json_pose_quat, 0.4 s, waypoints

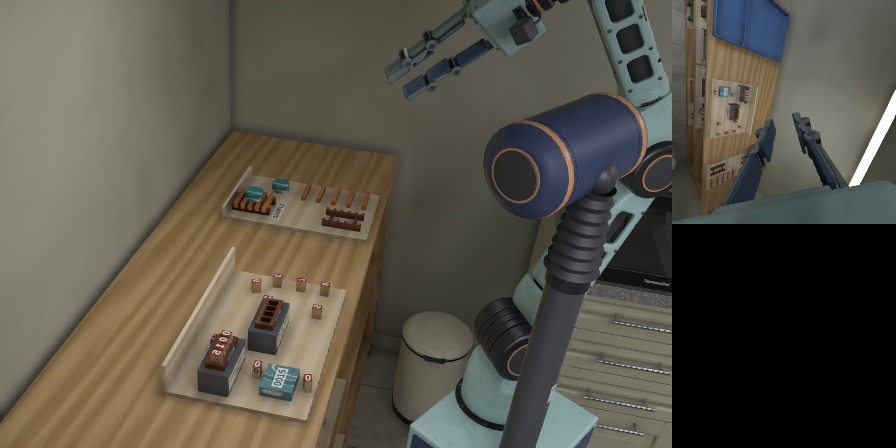R 209 150 749, 59 42 -69, 25 72 65, 32. Camera -361 907 1091, 57 -63 -53, -71 -70 7
{"arm": {"position": [0.209, 0.150, 0.749], "rotation": [0.257, 0.225, 0.890, 0.300], "gripper": 0.032}}

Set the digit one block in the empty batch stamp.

{"arm": {"position": [0.318, 0.140, 0.643], "rotation": [0.122, 0.333, 0.914, 0.196]}}
